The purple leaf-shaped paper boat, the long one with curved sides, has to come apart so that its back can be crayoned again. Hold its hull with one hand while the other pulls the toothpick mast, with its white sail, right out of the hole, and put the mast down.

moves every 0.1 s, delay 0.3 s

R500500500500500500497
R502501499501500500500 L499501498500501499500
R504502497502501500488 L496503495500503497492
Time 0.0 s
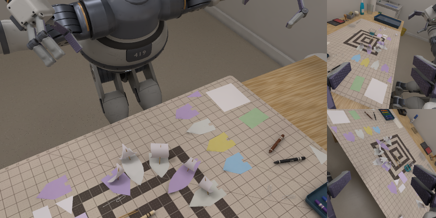C544 R448594389560571462491459409120e364598404 L563586425433544441428478565120e593595516

R508505493504503500500 L492507490499505493500
R513509489506504499477 L487511484499508488485
R518512485508505499500 L484513481499510486500
R522514481510507499489 L483514479499511485495
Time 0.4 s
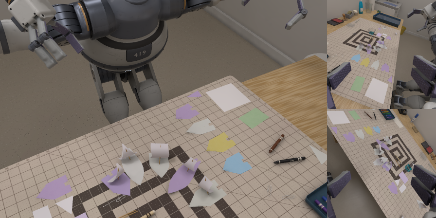C544 R449594388559571463490461409117e364598404 L562586424432546442429480567120e593595515

R524515480511508499500 L484514479499511485500
R524515480511508499487e516494479 L484514479498512484493
R524515480511507499500 L484514478498512484500
R524515480511507498487 L483514478498511485494
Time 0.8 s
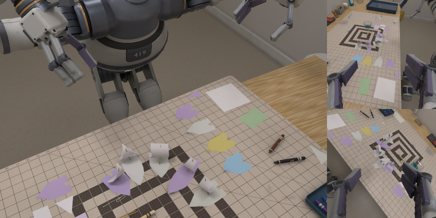C544 R457599382557575467482473406085e367595399 L555592416435558451437494577100e595589506

R525515480511508498500 L483514478499511485500
R524515480511508499487 L483514479499511485494
R524515480511508499500 L484514479498511484500
R524515479510508498487 L484514479498511484494e491488468
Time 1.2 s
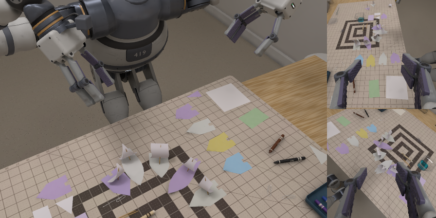C544 R466606373555579474472488405062e375592391 L549598407442571460451509587086e594583493

R524515480510507498500 L484514479498511484500e490491467
R525515480511507498487 L483514478498511485494e487489467
R525515480511508499500 L483514478498511485500e485488469
R524515479511508499487 L484513478498511484494e482488467
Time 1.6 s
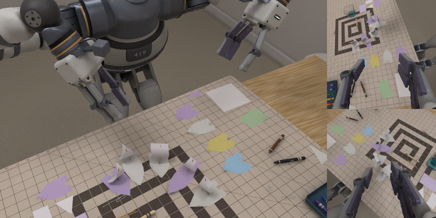C544 R476612365554582481462503407039e383591384 L542603399453582467469519593073e591576480

R524515479511508499500 L484513479498511484500
R525515479511508498484 L484514478498511485494
R526516480510508498500 L483514478498511485500
R526517480510507498500 L484514478498511485494
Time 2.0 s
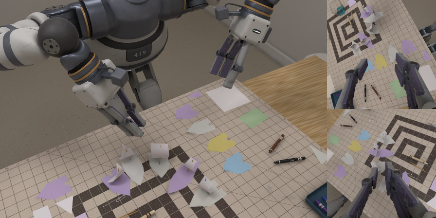C544 R486618357553584490454518413015e392591377 L535609390467590472489526596061e585572467

R525518481509507499500 L484513478498512484500
R524518482507506499500 L484513478498512484494
R521517485505504499500 L484513478498511484500
R518515488504503499500 L484513478498511485493e471499475
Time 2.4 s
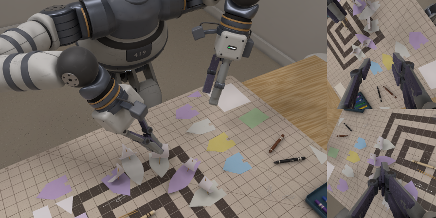C544 R496624349554584497446532422000e402593372 L529615381482595474510528596048e576568454

R513512491 L484514477498511485500e470503475
R509507494501502499500 L484517475498511485500
R505504497 L484520472498511485500
R502501499 L484521470498510486500
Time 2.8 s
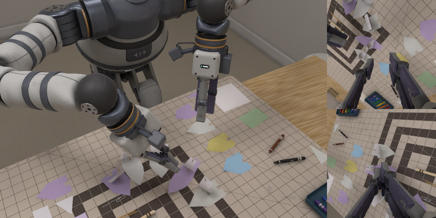C544 R504631343554584501442538428000e411595369 L522620372499597474532525592035e563566443

L488519474498508489500
L492514481498505493500
L497508489
hold
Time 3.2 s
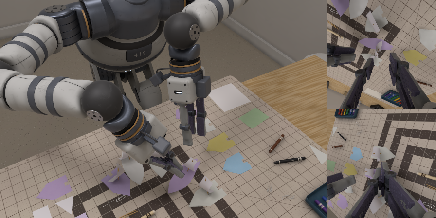C544 R506633342555584501442539429000e414596369 L515628361515595472549518585035e548569433

L501501499499500500500
hold
L500500500
R500501500
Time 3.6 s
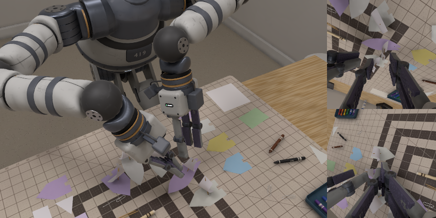C544 R506633342555584501442539429000e413596369 L514631357518594470553516583035e542572429

R502507500
R504514500
R507524500
R508529500
R507528500
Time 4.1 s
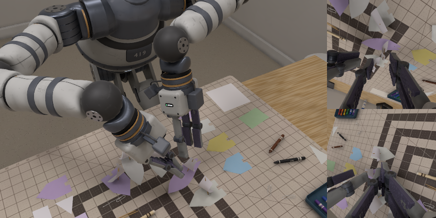C544 R506633342555584501442539429000e414596369 L514631357518594470553517583035e543572429

R505522500500500500500
R503516500
R502511500
R501506500
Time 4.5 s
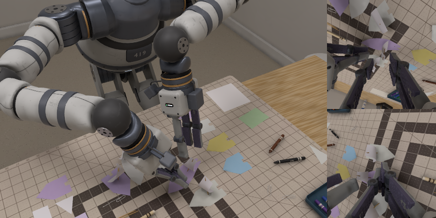C544 R509644342554584501442539429000e416601368 L514631357518594470553517583035e543572429

hold
hold
hold
R500500500
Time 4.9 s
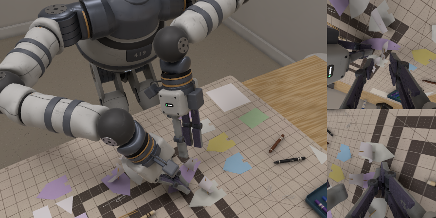C544 R510649342554584501442539429000e416603368 L514631357518594470553517583035e543572429

R500502500
hold
R500503500
hold
R500503500
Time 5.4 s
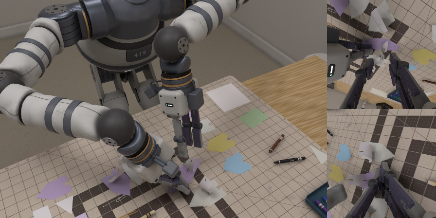C544 R510649342555584501442539429000e416603368 L514631357518594470553517583035e543572429

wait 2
L501503499499502499494
R500504500 L501507498498503498487
L501511497498504498500
L501514497498504498485e505507498
L502515496498504499500
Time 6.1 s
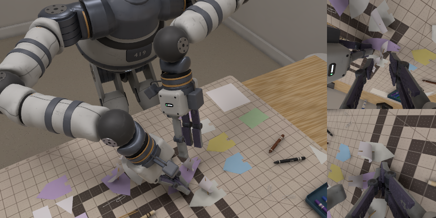C544 R510649342555584501442539429000e416603368 L514632357518593469554517583035e543572429

L503514495499502499488
L503512495
L502509496
L501505498
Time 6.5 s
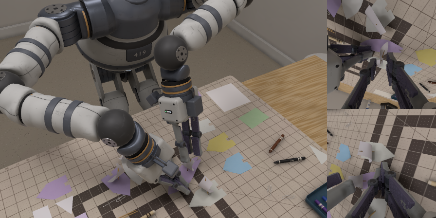C544 R510649342555584501442539429000e416603368 L514637356518592465558518579019e544574429

L500502499
hold
L500500500500500500482
hold
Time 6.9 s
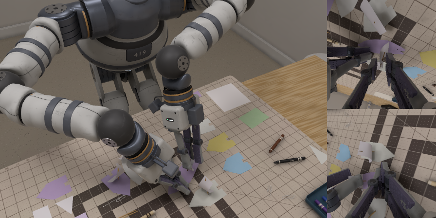C544 R510649342555584501442539429000e416603368 L515641354519592465559518579018e544576428

hold
L500500499
hold
hold
hold
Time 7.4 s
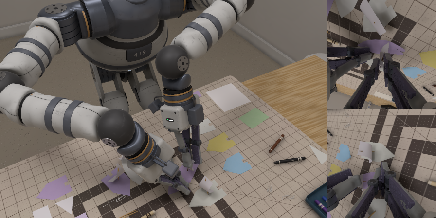C544 R510649342555584501442539429000e416603368 L515641354519592465559518579006e544576428

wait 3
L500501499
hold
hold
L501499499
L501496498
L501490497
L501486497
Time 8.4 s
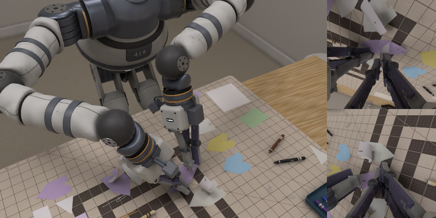C544 R510649342555584501442539429000e416603368 L515641354519592465559518579005e544576428

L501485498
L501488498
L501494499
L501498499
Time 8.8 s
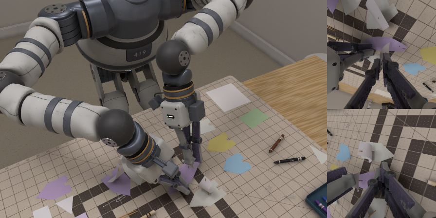C544 R510649342555584501442539429000e416603368 L516636353519592465559518579006e543575428

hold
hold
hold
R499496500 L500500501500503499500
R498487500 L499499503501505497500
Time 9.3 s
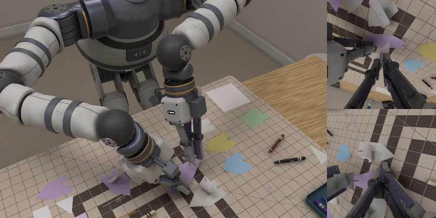C544 R510649342555584501442539429000e416603368 L516634353519592465559518579007e543574428

R495472500 L498498506503509495500
R490462501500500500510 L497498509504513492500e500498501
R484458503500500500508 L497498510505516491500
R478461506500500500524 L497498510505516491500
R470469511 L497499510505516490500
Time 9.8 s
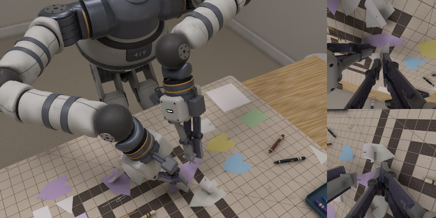C544 R509644342555584501442539429000e415600368 L515634354520592465565514575005e543573429

R466477514501499501530 L497501509504516490500
R472485512 L497502509504517491500
R481491508 L497502509505517491500
R491497504 L498503508505516490500e499500500
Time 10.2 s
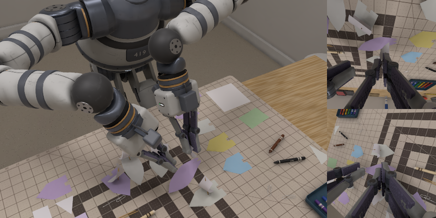C544 R500629345555584500441539429006e408594370 L514633358524591466581500559005e543571430

L497503508505516490500
L497504508505516490500
R500500501500500500500 L498503508505516491500
R500500501 L498504508505516491500
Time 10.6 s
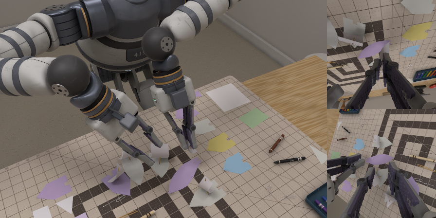C544 R492624348554584501442539429030e400593373 L513633362529589465591486538005e542570430

R500500500 L498503508504516491500
L497504508504516490500
L498504508505516490500
L498504508505516490500e500500500
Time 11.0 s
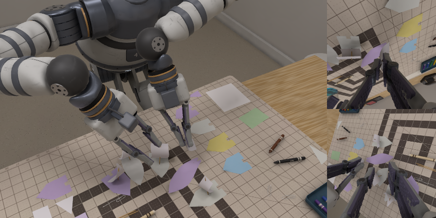C544 R492624349554584501442539429030e400593373 L512635365532588464595471515005e542568431

L498503508505516491500
L497503508505517491500
L497503508505516491500
L497504508504516491500
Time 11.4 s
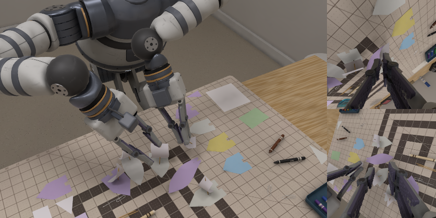C544 R492624349554584501442539429030e400593373 L511636368536585461590458492005e541567431

L497504508504516490500
L497504508505516490500
L497506509505516491500e499500500
L497510509505516491500e500502499
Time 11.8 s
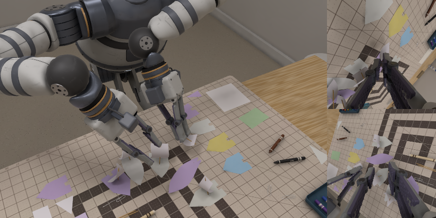C544 R492624349554584501442539429030e400593373 L510638372537583458580448469005e540566432

L497514510504515491500
L497516509503512493500
L497516508503509495500
L499513505502505497500
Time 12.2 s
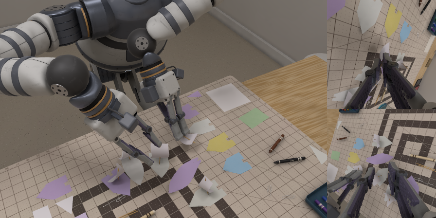C544 R492624349554584501442539429030e400593373 L509640375538580454563441449005e540565432

L500509502501502499500
L499505501
L499502500
hold
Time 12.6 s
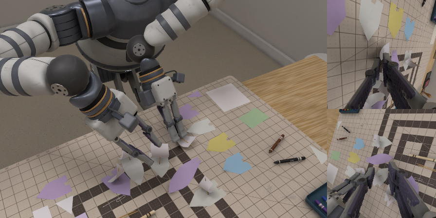C544 R492624349554584501442539429030e400593373 L508646378539579452550439439005e538566431

hold
L500500500500500500510
L500500500500500500509
hold
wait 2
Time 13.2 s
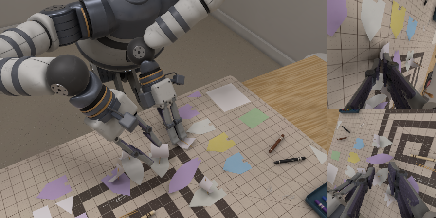C544 R492624349554584501442539429030e400593373 L508648378538579452550439439005e538567431

hold
L499500502
L496499506
L492497510500500500505
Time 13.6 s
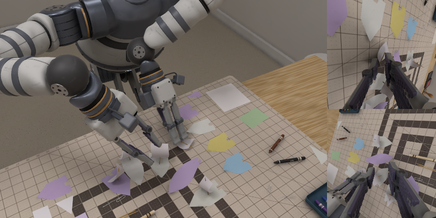C544 R492624349554584501442539429030e400593373 L508648378538579452550439439015e538567431

L490493511
L490484511500500500509e499493504
L492472510e507494505
L494464508500500500511e510493507
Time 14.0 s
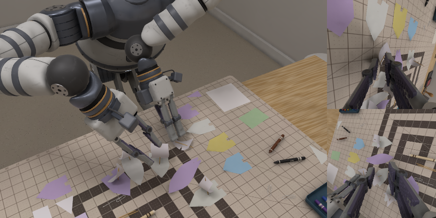C544 R492624349554584501442539429030e400593373 L506647381538579452550439439015e537566431

L495464507e506490509
L495469506e503491508
L497479504e503496504
L499488502e502499501
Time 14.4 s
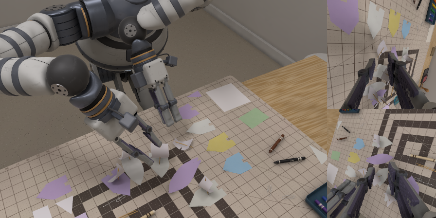C544 R492624349554584501442539429030e400593373 L503635385538579452550439439027e538563433

Le501501499
hold
L500500500
hold
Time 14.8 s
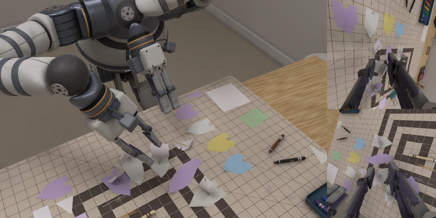C544 R492624349554584501442539429030e400593373 L502628387538579452550439439027e540561435

hold
hold
hold
hold
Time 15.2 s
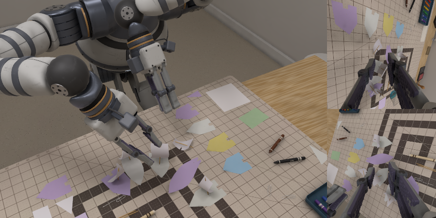C544 R492624349554584501442539429030e400593373 L501628387538579452550439439027e540561435

hold
hold
hold
hold
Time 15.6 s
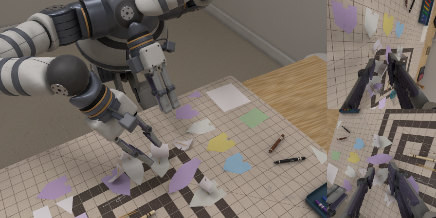C544 R492624349554584501442539429030e400593373 L502628387538579452550439439027e540561435

done
